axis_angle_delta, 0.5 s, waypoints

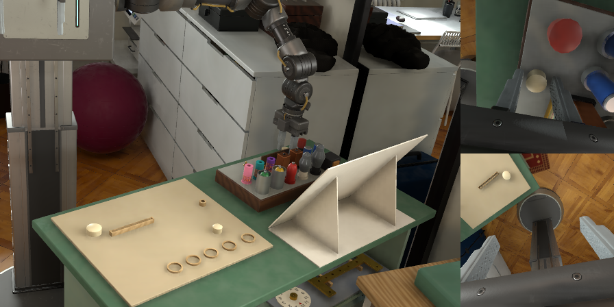R 383 -53 509, 0 0 -100, 0 -100 0, 110. L 189 732 63, 0 0 -100, 94 35 0, 37. Base. Camera 1734 -133 925, -82 35 -46, 34 93 12

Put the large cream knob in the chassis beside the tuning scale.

right position: 0.0 -0.1 0.0
left position: 0.2 -0.6 3.7; rotation: 0.56 -0.58 -0.59 0.6
base: 0.0 0.0 0.0
